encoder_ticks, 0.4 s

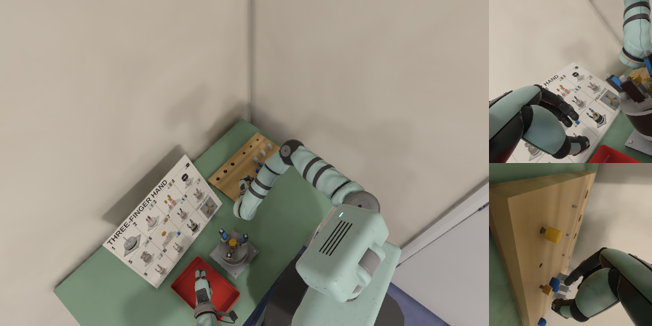R joints 80 41 -113 94 86 -129 127, 469 -326 858, -22 -84 -50, 97 -26 0, 13, tips 13 21 104, 13 57 106, 6 36 62. L joints 50 77 -81 137 -21 -38 121, 391 123 957, 34 -47 -82, -71 44 -55, 24, tips 13 -21 104, 18 -58 105, 4 -58 105. Torso joints 283. Base. Camera 130 259 2086, 30 -44 -85, -84 -54 -1
2959,2518,760,3116,3027,580,3490,13,13,21,104,13,57,106,6,36,62,2618,2929,1132,3608,1812,1619,3421,24,13,-21,104,18,-58,105,4,-58,105,283,0,0,2048

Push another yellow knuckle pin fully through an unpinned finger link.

2970,2544,732,3233,2857,622,3425,13,13,21,104,13,57,106,6,36,62,2619,2929,1132,3609,1813,1618,3421,24,13,-21,104,18,-58,106,4,-58,105,282,0,0,2048
